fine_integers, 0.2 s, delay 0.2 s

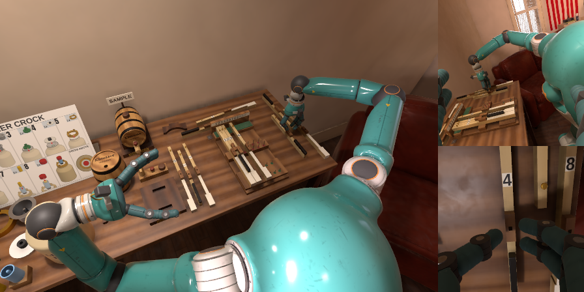R 501 -381 67, 0 -5 -100, -13 -99 5, 17, tips 0 -18 145, 12 16 146, -12 17 146. L 279 273 393, -8 -99 -7, -93 10 -35, 126, tips 0 75 145, 12 -74 147, -12 -74 147. Base. Camera -67 315 893, 57 -32 -75, -49 -87 0
50145,-38080,6705,30854,-1981,-17,1709,0,-1760,14507,1151,1642,14644,-1152,1674,14623,27907,27276,39285,9895,-15543,13746,12610,0,7514,14544,1151,-7409,14653,-1152,-7409,14653,0,0,0

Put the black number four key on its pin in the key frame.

50118,-38101,4145,30851,-1982,-27,1680,0,-1714,14496,1151,1653,14639,-1151,1631,14619,27895,27283,39281,9895,-15541,13746,12610,0,7516,14543,1151,-7410,14652,-1152,-7410,14652,1,1,0
